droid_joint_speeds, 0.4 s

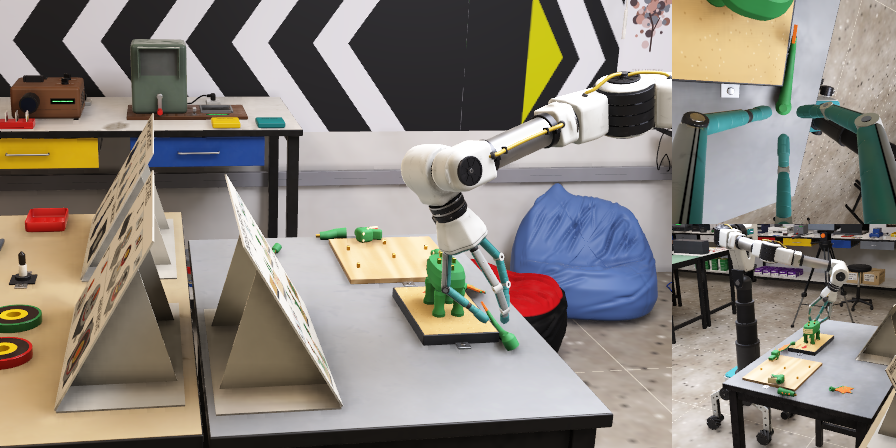R joints 82 21 -99 46 104 -102 -134, 610 -262 71, -46 0 -89, -83 37 43, 34, tips 0 -23 200, 20 12 199, -21 11 200. Torso joints 452. Base. Camera 1184 1253 709, -18 -94 -29, -98 18 3

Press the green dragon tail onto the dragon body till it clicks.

[-0.04, 0.07, -0.04, 0.15, 0.01, 0.09, 0.07, 0.80, 0.000, 0.000, 0.000, 0.000, 0.000, 0.000, 0.000, 0.000, 0.000, 0.000, 0.000, 0.000, 0.000]
